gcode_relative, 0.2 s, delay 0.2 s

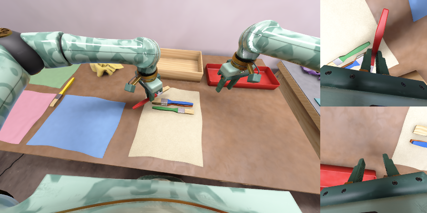R 527 -256 98, -1 -1 -100, -34 94 0, 45. L 475 66 74, 0 0 -100, 75 66 0, 12. Base. Camera 169 4 480, 54 3 -84, 6 -100 0

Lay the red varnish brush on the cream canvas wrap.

T2 G91 G1 X-2.0 Y-12.5 Z-0.1 A0.1 B0.1 C-7.6 S8.7
